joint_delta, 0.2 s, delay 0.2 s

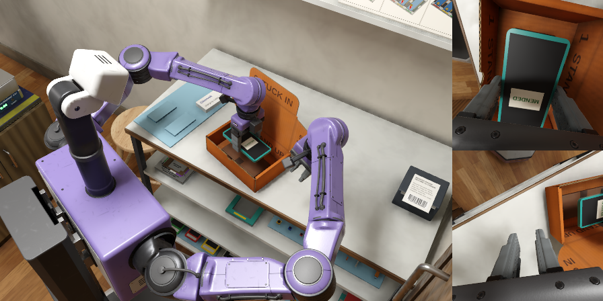R joints 113 51 82 94 -30 -107 76, 519 -194 172, -1 26 -97, -4 96 26, 26. L joints 107 19 78 83 -41 -104 6, 529 33 96, 0 0 -100, 100 3 0, 74. Torso joints 664. Base. Camera -91 -623 1131, 40 49 -77, 77 -63 0

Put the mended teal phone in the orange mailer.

R500501500501500500500500 L444503490513426552490497
